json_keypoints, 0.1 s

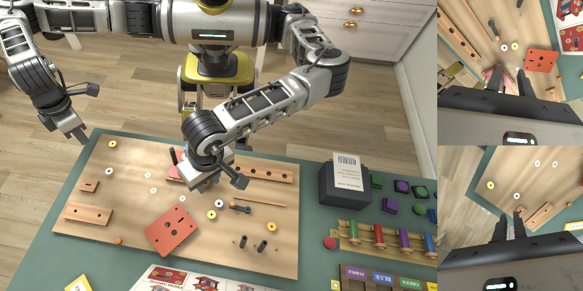R 402 -322 184, 0 0 -100, 71 71 0, 15. L 509 17 181, -1 -1 -100, 65 -76 0, 32. Base. Camera 758 60 742, -53 -4 -84, -7 100 0
{"right": {"points": [401.4, -322.2, 304.5, 389.3, -334.1, 184.4, 413.8, -309.7, 184.5]}, "left": {"points": [510.2, 17.6, 300.7, 525.6, -3.3, 180.7, 492.0, 36.5, 180.8]}, "base": [0.0, 0.0, 0.000]}

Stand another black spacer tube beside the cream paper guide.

{"right": {"points": [401.4, -322.2, 304.3, 389.2, -334.2, 184.3, 413.7, -309.8, 184.3]}, "left": {"points": [546.3, 52.1, 290.7, 560.5, 30.4, 170.7, 531.6, 73.7, 170.7]}, "base": [-0.1, 0.0, 0.000]}
